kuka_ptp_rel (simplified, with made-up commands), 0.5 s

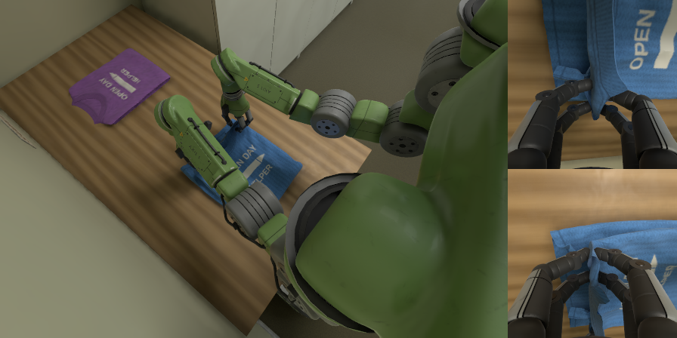R joints -15 -2 65 39 130 136 -38, 509 -81 810, -9 0 -100, -100 -3 9, 0, tips 19 -8 143, 18 8 144, -18 8 144, -18 -8 144. L joints -10 -8 74 34 50 -132 61, 502 117 809, -9 0 -100, -100 -3 9, 0, tips 18 8 144, 18 -6 144, -18 -7 144, -18 9 145. Torso joints 662. Base. Camera 136 287 1576, 26 -32 -91, -76 -65 1

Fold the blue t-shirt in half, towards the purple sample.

R: PTP_REL {A1 1.44, A2 19.44, A3 -15.54, A4 -12.65, A5 2.94, A6 -2.20, A7 0.14}
L: PTP_REL {A1 1.49, A2 20.44, A3 -15.60, A4 -13.32, A5 0.73, A6 0.90, A7 -1.99}
